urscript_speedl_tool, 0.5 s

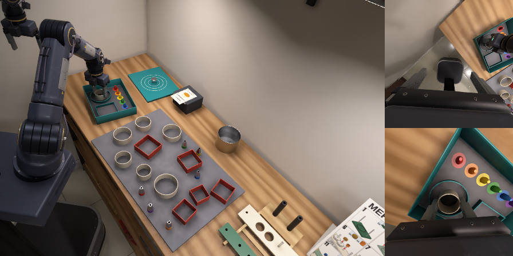R -375 898 1023, 0 100 0, 93 0 -36, 52. L -614 637 962, 0 100 0, 99 0 -11, 110. Base. Camera 1791, 9 73 68, 99 -12 0

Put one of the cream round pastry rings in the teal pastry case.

speedl(in_tool([-0.001, 0.000, -0.001, 0.00, 0.00, 0.00]), a=5) # right
rq_move(90) # right
speedl(in_tool([0.000, 0.000, 0.000, 0.00, 0.00, 0.00]), a=5) # left
rq_move(0) # left
set_base([0.000, 0.000, 0.000])
